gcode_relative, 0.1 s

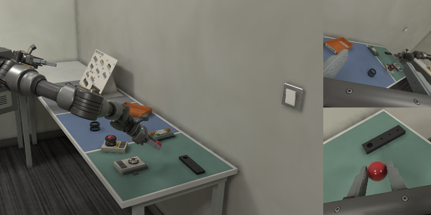R 497 -675 96, 56 -57 -60, -72 -70 0, 36. L 571 195 316, 38 -92 -7, -86 -38 35, 110. Base. Camera -680 -1577 826, 75 56 -35, 61 -79 3

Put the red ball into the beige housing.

T1 G91 G1 X-18.8 Y13.5 Z-0.1 A0.4 B0.1 C0.0 S33.7
